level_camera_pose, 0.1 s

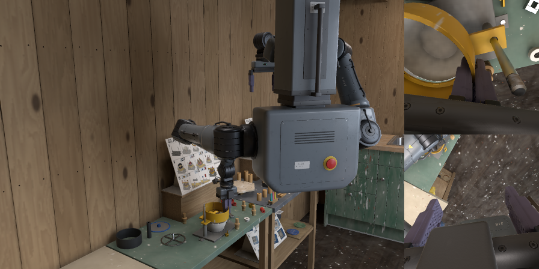R 269 82 1517, 0 100 0, 99 0 16, 94. L 107 682 1583, 0 100 -2, 90 1 44, 7. Base. Camera 774, 0 18 98, 100 2 0
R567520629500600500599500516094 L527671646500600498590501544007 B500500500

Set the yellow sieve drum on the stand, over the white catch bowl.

L526671646499600499590501543000
